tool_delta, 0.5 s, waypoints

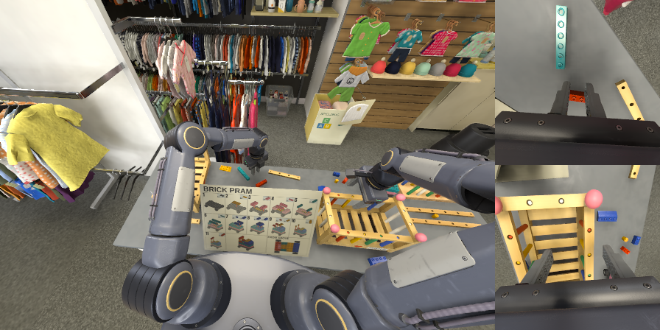R 388 553 305, -1 99 15, 6 -15 99, 76. L 41 697 520, 0 100 0, 80 0 60, 22. Base. Camera 769, 0 78 63, 100 0 0

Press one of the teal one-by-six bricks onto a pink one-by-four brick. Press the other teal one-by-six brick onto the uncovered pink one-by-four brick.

R499500500 L499501500500500500500 B500519500
